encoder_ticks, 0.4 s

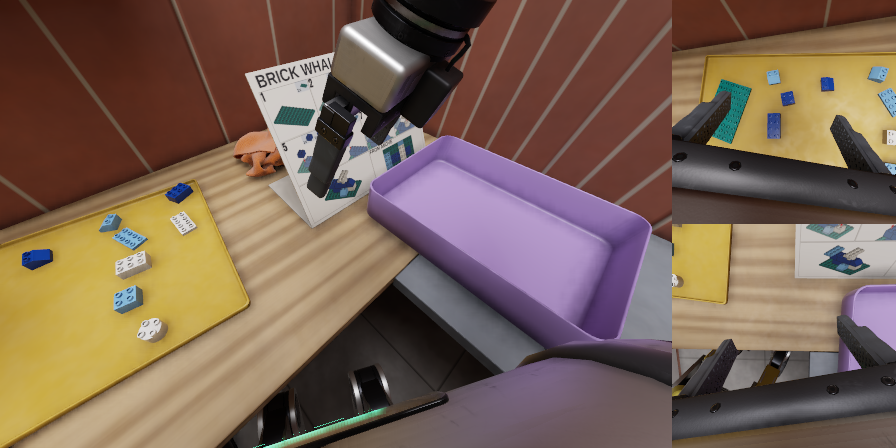R joints -22 142 56 129 -52 58 32, 328 -91 247, 27 22 -94, 64 -77 0, 110. L joints 79 105 -55 122 -105 85 25, 357 511 231, 50 35 -79, 22 -94 -28, 110. Torso joints 325. Base. Head -14 50. Camera 115 -19 394, 62 -16 -76, -24 -97 0
1794,3659,2688,3516,1453,2707,2416,110,2941,3246,1418,3436,858,3017,2327,110,325,0,0,2048,1888,2616

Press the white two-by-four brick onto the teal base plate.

1793,3659,2687,3516,1453,2707,2416,110,3023,3424,1308,3399,900,3048,2381,110,325,0,0,2048,1888,2615
